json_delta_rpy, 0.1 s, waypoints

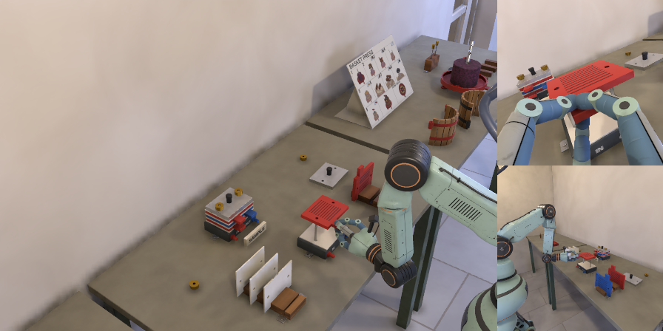R 513 18 130, 94 -33 -4, -25 -63 -74, 5, tips 0 -9 144, 7 -3 140, -11 10 146. Base. Camera -99 1203 1269, 52 -64 -57, -78 -62 -2

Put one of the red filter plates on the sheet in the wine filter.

{"arm": {"position": {"x": -0.2, "y": 0.2, "z": -2.4}, "rotation": {"roll": 0.0, "pitch": -0.2, "yaw": 0.0}, "grip": 0.14, "thumb": {"thumb_x": 0.0, "thumb_y": 22.1, "thumb_z": -15.9}, "index": {"index_x": -22.1, "index_y": -5.8, "index_z": -16.9}, "middle": {"middle_x": 27.5, "middle_y": -28.4, "middle_z": -27.2}}, "base": {"forward": 0.4, "left": 0.0, "turn_left": 0.0}}
